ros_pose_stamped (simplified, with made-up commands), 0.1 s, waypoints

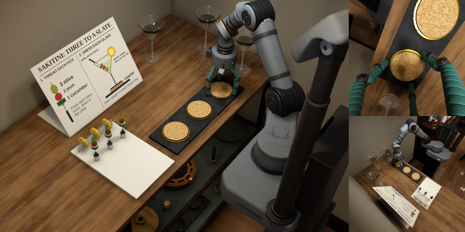R 465 -304 30, -1 1 -100, 34 94 0, 106. Camera -268 945 1369, 42 -54 -73, -78 -62 1
pose: {position: {x: 0.4649, y: -0.3040, z: 0.0303}, orientation: {x: -0.172, y: -0.985, z: -0.003, w: 0.005}}
gripper: {position: 0.1058}

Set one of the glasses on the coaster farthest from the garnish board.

pose: {position: {x: 0.4648, y: -0.3041, z: 0.0533}, orientation: {x: -0.173, y: -0.985, z: -0.003, w: 0.005}}
